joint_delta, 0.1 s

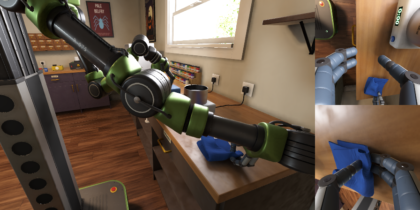R joints 36 45 35 -116 108 -109, 617 -420 891, 10 49 -87, -18 -85 -50, 10, tips 0 -16 145, 12 12 145, -12 10 146. L joints -41 15 120 -29 -92 -153, 494 -48 1049, 18 -1 -98, 98 -2 18, 38, tips 0 28 145, 12 -27 147, -12 -27 146. Torso joints 650. Camera 232 -733 1257, 29 88 -38, 95 -32 -2

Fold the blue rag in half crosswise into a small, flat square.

R503493512504495507491t500507498i500496499m500495498 L500500500500500500501t500501500i500499500m500500500
